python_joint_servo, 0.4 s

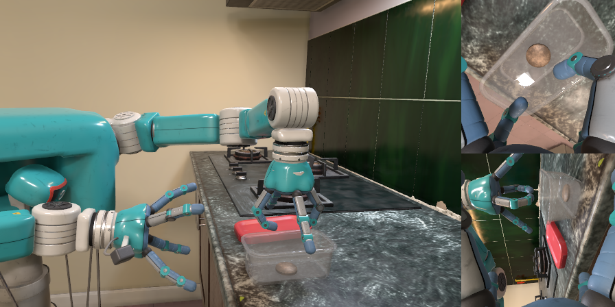R joints 81 25 -80 101 -11 -36 -41, 491 162 88, 54 83 -10, -63 32 -71, 126, tips 0 -86 115, 86 0 115, 0 86 115, -86 0 115. L joints 86 52 -60 67 -92 103 91, 579 300 81, 0 1 -100, 54 84 1, 41, tips 0 29 113, 97 0 108, 0 -25 109, -93 0 111. Torso joints 372. Camera 911 -165 317, -71 69 -18, 69 72 1
right.servo_j([1.420, 0.432, -1.404, 1.769, -0.186, -0.621, -0.719])
right.gripper.move(0.126)
right.move_thumb(0.000, -0.086, 0.115)
right.move_index(0.086, 0.000, 0.115)
right.move_middle(0.000, 0.086, 0.115)
right.move_ring(-0.086, 0.000, 0.115)
left.servo_j([1.504, 0.901, -1.051, 1.166, -1.599, 1.792, 1.581])
left.gripper.move(0.041)
left.move_thumb(0.000, 0.029, 0.113)
left.move_index(0.097, 0.000, 0.108)
left.move_middle(0.000, -0.025, 0.109)
left.move_ring(-0.093, 0.000, 0.111)
torso.move(0.372)

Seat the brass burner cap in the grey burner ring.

right.move_index(0.086, 0.000, 0.114)
left.servo_j([1.406, 0.893, -1.073, 1.217, -1.636, 1.694, 1.603])
left.gripper.move(0.047)
left.move_thumb(0.000, 0.030, 0.111)
left.move_middle(0.000, -0.029, 0.111)
left.move_ring(-0.097, 0.000, 0.109)
